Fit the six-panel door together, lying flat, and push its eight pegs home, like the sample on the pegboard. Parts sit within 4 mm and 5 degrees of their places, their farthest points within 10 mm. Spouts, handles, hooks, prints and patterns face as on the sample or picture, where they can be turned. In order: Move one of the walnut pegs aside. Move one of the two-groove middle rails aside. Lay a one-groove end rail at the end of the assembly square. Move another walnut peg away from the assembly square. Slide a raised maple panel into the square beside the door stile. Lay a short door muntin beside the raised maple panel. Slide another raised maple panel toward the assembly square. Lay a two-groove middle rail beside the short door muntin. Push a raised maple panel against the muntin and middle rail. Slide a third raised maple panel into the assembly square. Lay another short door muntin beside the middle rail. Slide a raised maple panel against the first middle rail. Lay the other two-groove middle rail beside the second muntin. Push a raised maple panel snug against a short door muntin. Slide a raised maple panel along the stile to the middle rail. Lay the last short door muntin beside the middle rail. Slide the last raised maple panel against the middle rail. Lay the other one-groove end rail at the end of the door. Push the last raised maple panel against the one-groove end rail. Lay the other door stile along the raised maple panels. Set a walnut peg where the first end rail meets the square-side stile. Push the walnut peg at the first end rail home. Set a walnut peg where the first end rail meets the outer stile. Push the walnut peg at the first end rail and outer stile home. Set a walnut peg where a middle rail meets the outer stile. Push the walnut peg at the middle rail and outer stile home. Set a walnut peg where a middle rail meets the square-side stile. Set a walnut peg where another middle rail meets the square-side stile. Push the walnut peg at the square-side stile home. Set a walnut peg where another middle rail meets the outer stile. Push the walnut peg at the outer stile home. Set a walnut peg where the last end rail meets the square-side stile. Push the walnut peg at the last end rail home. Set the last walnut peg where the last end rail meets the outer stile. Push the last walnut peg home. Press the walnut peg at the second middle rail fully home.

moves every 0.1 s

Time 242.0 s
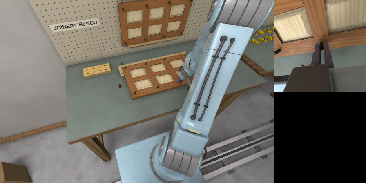C553 R563649380493596528595498530008e552531326

hold
R500505500499500501512
R500501500
R500499501
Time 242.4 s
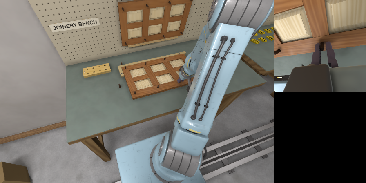C553 R563650379492596527595500530020e552531325

hold
hold
R500499500
hold
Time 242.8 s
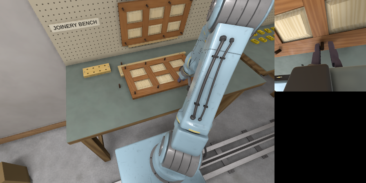C553 R563649379492596527595499530020e552531326

hold
hold
R499490500
R499482500498500499500
R502486501493499497500
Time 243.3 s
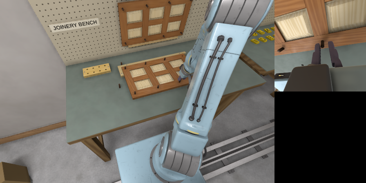C553 R562646379492596527595499530020e548529324

R507495504487499496500e478505513
R506505503490500497500
R503511500
R500512499
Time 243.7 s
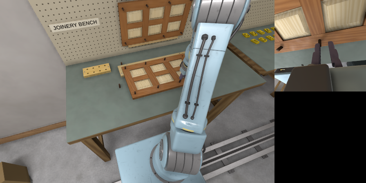C553 R564645380496599514595499531020e543531328

R500515499499500500500
R499518500
R499519500
R498522500
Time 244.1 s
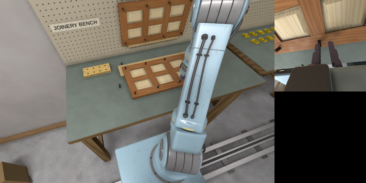C553 R565647380496599514595499531020e543532330

R499521500
hold
hold
R496521498
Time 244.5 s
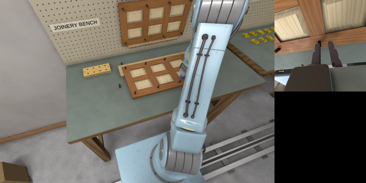C553 R565647381496599515595499531020e544532330

R494522497
R495522496
R498522494
R501522495
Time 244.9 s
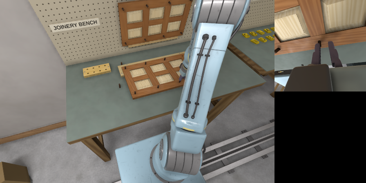C553 R565647380497599516595498531020e544531330

R503522496
R504522499
R504522501
R502522503
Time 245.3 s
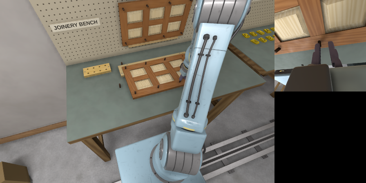C553 R565647381495599515595500531020e545532331

R499522505
R497522504
R495522502
R497522500
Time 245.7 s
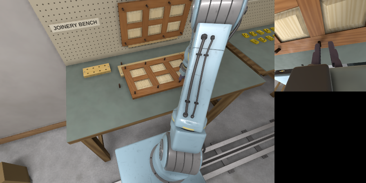C553 R565647381496599514595499531020e543532331

R499522498
hold
hold
R495522497
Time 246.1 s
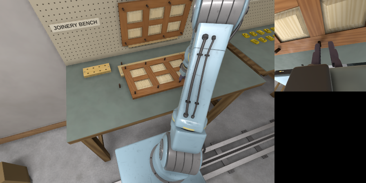C553 R565647381496599515595499531020e544532330

R493522496
R495522494
R498522492
R501522493
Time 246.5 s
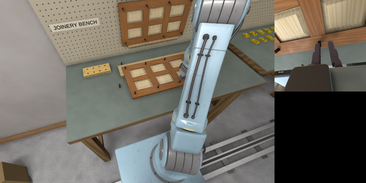C553 R565647380497599516595498531020e544531329

R504523495
R505523498
R505522501
R503522504
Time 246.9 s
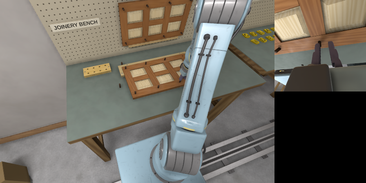C553 R565647381495599514595500531020e545532331

R500522506
R497522505
R495522503
R496522501
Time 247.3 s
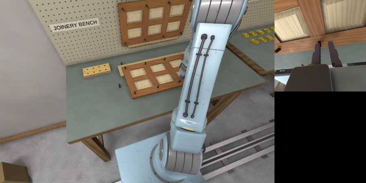C553 R564647381496599514595499531020e543532331

R499522499
hold
hold
R499519499
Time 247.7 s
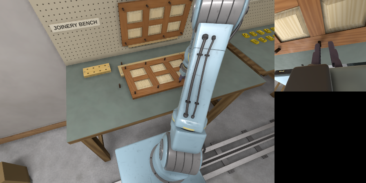C553 R565647381496599514595499531020e544532331

R499516499
R497516498
R496516498
R494516497
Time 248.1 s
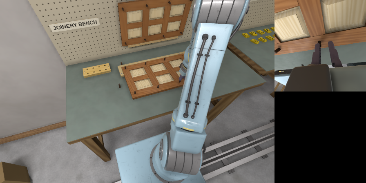C553 R564647381496599515595499531020e543532330

R493516497
R493517497
R494518497
hold
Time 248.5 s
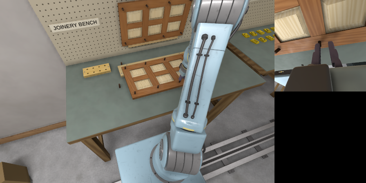C553 R564647380497599515595498531020e543532330

hold
R493519497
R492519496
R491518496
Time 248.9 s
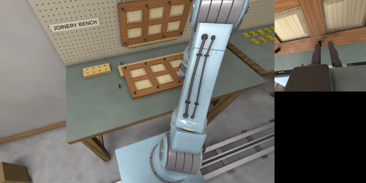C553 R564647380497599515595498531020e543531330

R490519496
R491520497
R492521497
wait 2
R494512498
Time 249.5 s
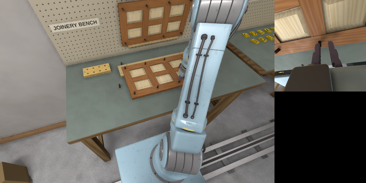C553 R563647380498599515595497531020e542531330

R497503499
R498493499
R496484500
R486485499500500500500
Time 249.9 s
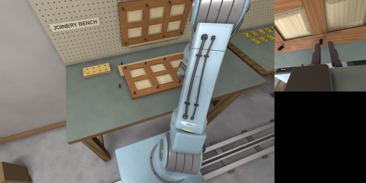C553 R563645379496599513595499531020e541529326

R471494498499500499500
R455499497498500499500
R445500495497500499500
R439501494497500499500
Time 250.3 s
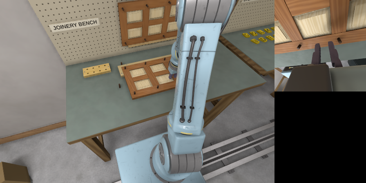C553 R545642378498599511595499531020e530528324

R438501494497500499500
R438501494497500499500e461501494
R438501495497500499500e461503493
R438501495e464504493
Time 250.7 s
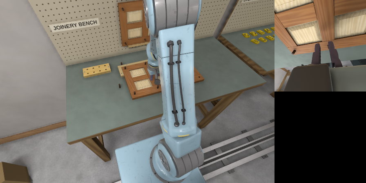C553 R517642376499600507595499531020e513528321

R438501494497500500500e466505493
R439500495497500499500
R440501495497500499500
R441502495
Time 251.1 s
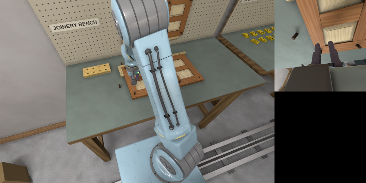C553 R490642374500600503595499531020e498531318

R447503496498500500500
R461506496
R476509498499500500500
R490507499
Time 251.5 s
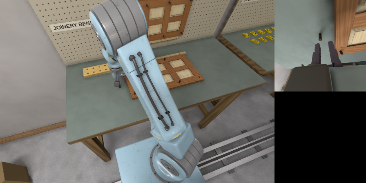C553 R472644372501600500595499531020e488535317

hold
hold
hold
R499507501
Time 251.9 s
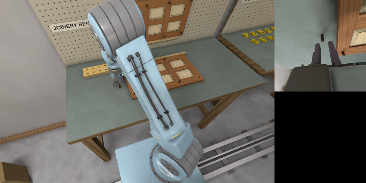C553 R471645372501600500595499531020e488536317

R499514501
R500517502500500501500
R501515501
R502509501
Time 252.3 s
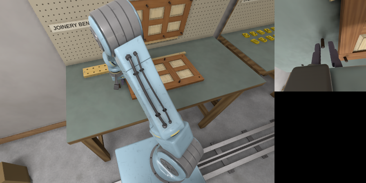C553 R471651373500600500595500531020e486539321

R500503500
hold
hold
R500500500500500500480
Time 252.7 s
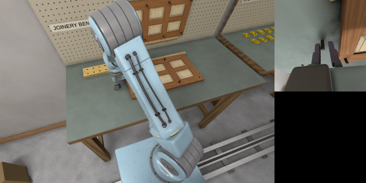C553 R471652373500600500595500531020e486539322

hold
hold
hold
hold
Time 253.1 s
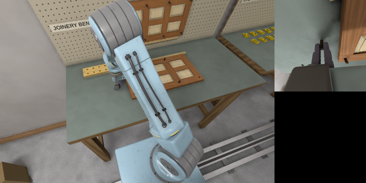C553 R471652373500600500595500531008e486539322

hold
hold
hold
R500491500
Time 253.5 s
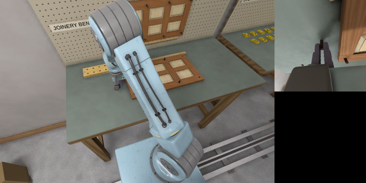C553 R471652373500600500595500531008e486539322

R501481501
R507473504
R514472509
R528481518
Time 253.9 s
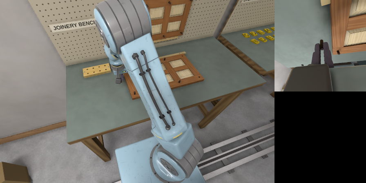C553 R476640376499600501595500531008e491534318

R541493527
R549499533e519504521
R551500533
R552500533
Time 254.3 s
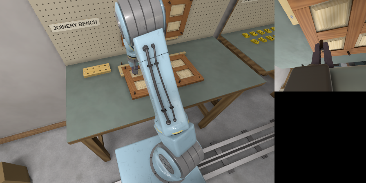C553 R498639389500600500595500531008e500535326

R552500533
R552500534
R551500534
R552501534
